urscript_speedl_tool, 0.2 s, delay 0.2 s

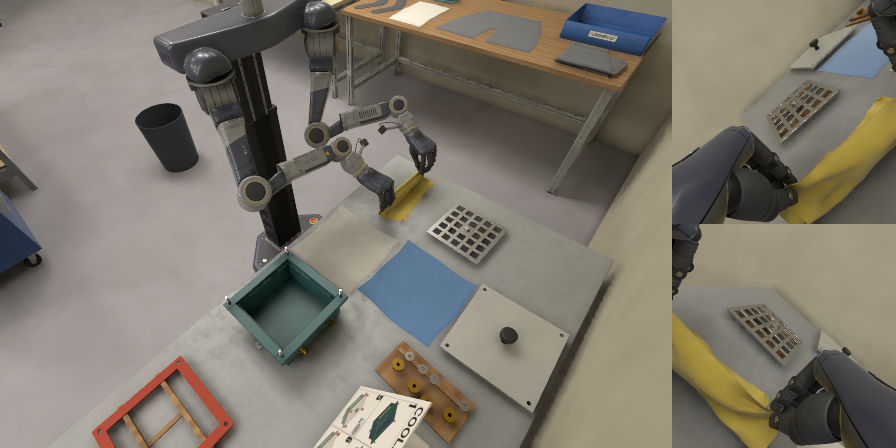R 125 849 811, 24 96 -14, 83 -27 -48, 0, tips 15 39 126, 21 53 126, 4 50 126, -13 47 121, -28 49 109. L 264 848 959, 16 96 -23, -54 28 79, 0, tips 14 -39 125, 20 -53 126, 4 -51 125, -13 -47 122, -28 -49 109. Base. Camera 916, -4 76 65, 100 5 0

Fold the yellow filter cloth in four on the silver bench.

speedl(in_tool([0.016, -0.088, 0.028, -0.15, 0.00, 0.00]), a=5) # right
rq_move(254) # right
set_thumb([0.000, 0.000, 0.000]) # right
set_index([0.000, 0.000, 0.000]) # right
set_middle([0.000, 0.000, 0.000]) # right
set_ring([0.000, 0.000, 0.000]) # right
set_little([0.000, 0.000, 0.000]) # right
speedl(in_tool([0.016, 0.091, 0.028, 0.18, -0.01, 0.00]), a=5) # left
rq_move(255) # left
set_thumb([0.000, 0.000, 0.000]) # left
set_index([0.000, 0.000, 0.000]) # left
set_middle([0.000, 0.000, 0.000]) # left
set_ring([0.000, 0.000, 0.000]) # left
set_little([0.000, 0.000, 0.000]) # left
set_base([0.000, 0.000, 0.00])
